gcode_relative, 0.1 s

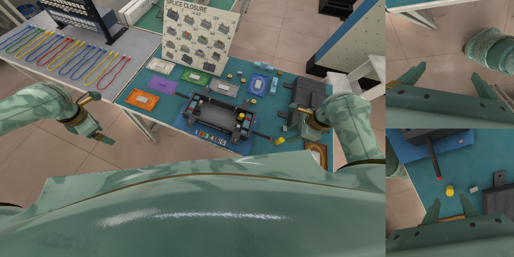R 255 -437 105, 1 1 -100, 86 -50 1, 46. L 331 326 145, 0 -1 -100, -76 -65 1, 110. Base. Camera 104 -6 613, 40 -4 -92, -10 -99 0

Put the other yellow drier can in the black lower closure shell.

T1 G91 G1 X0.1 Y-1.3 Z-8.8
